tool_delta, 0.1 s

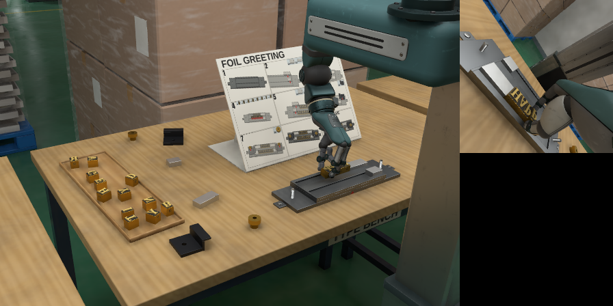R 247 559 1088, -21 97 -13, 53 0 -85, 13, tips 15 27 124, 15 65 126, 7 43 69. Base. Camera 1450, 1 43 90, 100 -1 0

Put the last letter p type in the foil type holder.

R500498500500500500505t500496500i500505500m500500501 B500500500
